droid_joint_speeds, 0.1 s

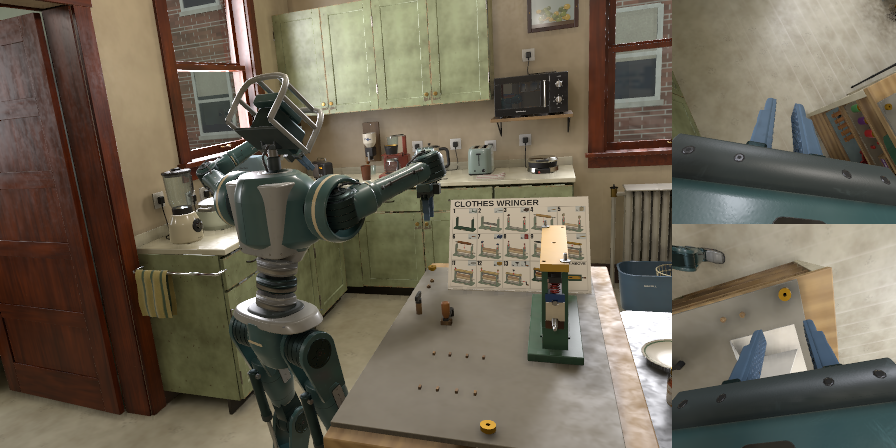R joints 103 19 -104 61 -74 88 -70, 584 -134 215, 0 -1 -100, 94 35 -1, 45. L joints 119 73 -91 95 -86 75 10, 531 392 386, 63 -16 -76, -25 -97 0, 20. Torso joints 488. Base. Camera -951 -1201 655, 69 69 -23, 69 -72 -10

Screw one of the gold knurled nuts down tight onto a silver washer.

[-0.31, 0.01, -0.26, 0.07, -0.07, -0.50, -0.07, 0.59, 0.00, 0.00, 0.00, -0.01, 0.00, 0.01, 0.00, 0.82, -0.003, 0.000, 0.000, 0.00]
